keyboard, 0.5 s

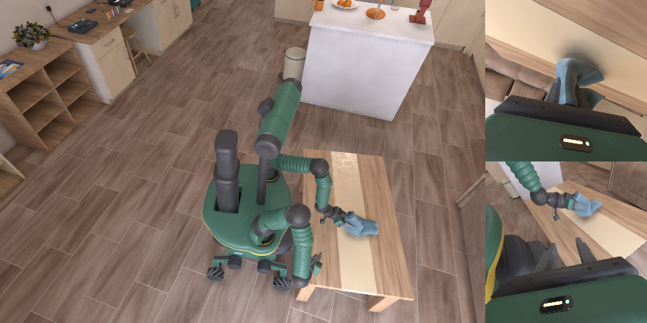R 364 1407 589, 44 57 69, 84 0 -54, 45. L 653 1564 828, 80 59 -11, 3 14 99, 24. Base. Camera 2103, 0 76 64, 100 0 0

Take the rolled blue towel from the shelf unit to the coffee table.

L> a25 f34 s8 i7 e5 l5 x9
